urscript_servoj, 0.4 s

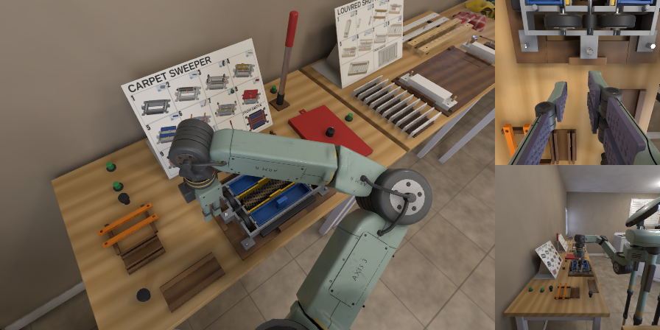R joints 60 114 -66 122 -57 96 140, 568 59 107, 0 -1 -100, -94 -34 1, 23. Torso joints 578. Base. Camera 277 50 694, 55 -17 -82, -26 -96 2
servoj([1.0419, 1.9897, -1.1452, 2.1329, -0.9898, 1.6825, 2.4365])
rq_move(205)
set_torso([0.578])
set_base([0.000, 0.000, 0.0000])

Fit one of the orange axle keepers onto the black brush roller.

servoj([0.6969, 2.0084, -1.2720, 1.9561, -1.0511, 1.6597, 2.5638])
